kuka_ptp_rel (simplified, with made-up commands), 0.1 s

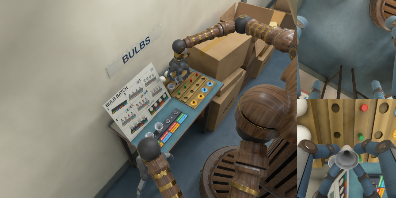R joints 36 75 -95 98 74 -87 -73, 680 -112 112, 1 0 -100, -72 69 0, 48, tips 0 -33 179, 35 0 178, 0 34 179, -33 0 178. L joints -66 -66 102 139 82 -116 111, 318 538 261, 0 0 -100, 0 -100 0, 195, tips 0 110 179, 110 0 179, 0 -110 179, -110 0 179. Torso joints 357. Base. Camera 52 723 1219, 48 -40 -78, -74 -66 -11

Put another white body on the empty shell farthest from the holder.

R: PTP_REL {A1 -1.23, A2 0.06, A3 -0.12, A4 1.56, A5 -0.03, A6 -0.32, A7 2.76}
R: GRIP(33.4)
L: PTP_REL {A1 -0.05, A2 -0.05, A3 0.11, A4 -0.02, A5 0.12, A6 -0.03, A7 0.04}
